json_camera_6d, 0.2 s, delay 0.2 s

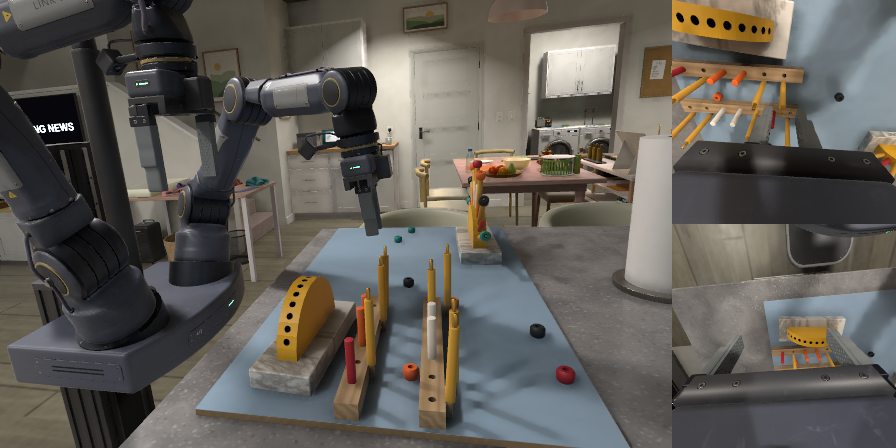R -192 -64 531, 7 97 25, 22 -26 94, 110. L 64 2 701, 19 96 21, 25 -25 94, 30. Base. Camera 361, -7 -97 -25
{"right": {"position": [-0.192, -0.064, 0.531], "rotation": [-0.973, 0.010, 0.229, 0.219, -0.258, 0.941], "gripper": 0.110}, "left": {"position": [0.064, 0.002, 0.701], "rotation": [-0.950, 0.131, 0.285, 0.246, -0.253, 0.936], "gripper": 0.030}, "base": [0.000, 0.000, 0.000]}

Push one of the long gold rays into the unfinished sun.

{"right": {"position": [-0.192, -0.065, 0.531], "rotation": [-0.973, 0.010, 0.229, 0.219, -0.258, 0.941], "gripper": 0.110}, "left": {"position": [0.081, 0.023, 0.700], "rotation": [-0.948, 0.138, 0.286, 0.246, -0.253, 0.936], "gripper": 0.030}, "base": [0.000, 0.000, 0.000]}
